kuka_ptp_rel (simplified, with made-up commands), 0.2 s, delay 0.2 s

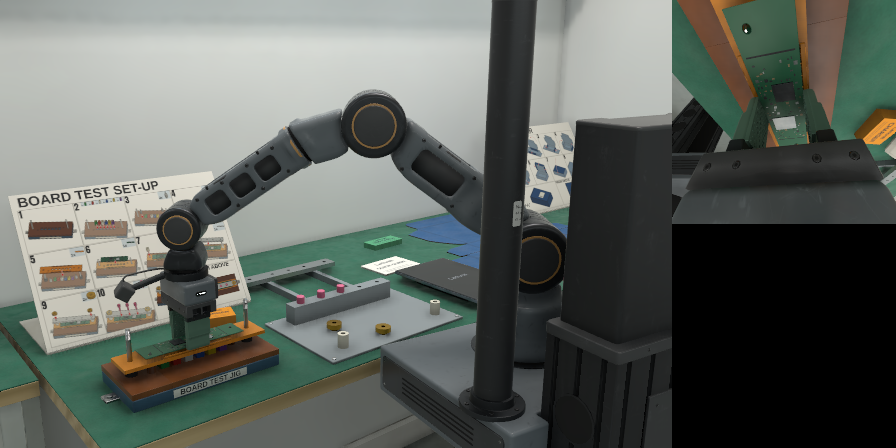R joints -60 44 80 0 56 -40, 334 468 869, 0 0 -100, 99 16 0, 43. Torso joints 452. Base. Camera -693 756 1322, 85 -47 -25, -48 -88 -1

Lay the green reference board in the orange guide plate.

GRIP(57.8)
